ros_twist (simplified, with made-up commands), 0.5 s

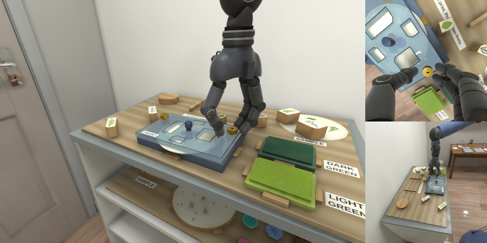R 696 -433 74, 0 0 -100, 84 -54 0, 36, tips 0 -30 177, 15 30 178, -15 26 178. Camera 321 -587 276, 70 57 -43, 61 -79 -5

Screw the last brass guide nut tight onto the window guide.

twist: {linear: {x: 0.000, y: -0.005, z: 0.000}, angular: {x: 0.00, y: -0.02, z: 1.55}}
gripper: {position: 0.032}
thumb: {thumb_x: 0.000, thumb_y: 0.002, thumb_z: -0.003}
index: {index_x: 0.000, index_y: -0.008, index_z: 0.000}
middle: {middle_x: 0.000, middle_y: 0.002, middle_z: 0.000}
